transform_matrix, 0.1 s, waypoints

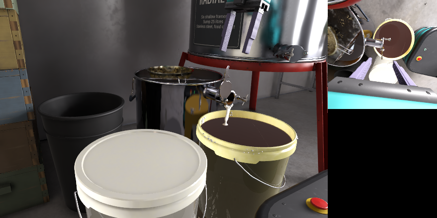R 574 -27 570, -3 26 -97, -100 -10 0, 80. Camera 20 543 632, 82 -47 -33, -49 -87 1
matrix: 0.095 -0.995 -0.028 0.574 -0.962 -0.099 0.256 -0.027 -0.258 0.002 -0.966 0.570; gripper: 0.080

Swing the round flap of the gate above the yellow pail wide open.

done
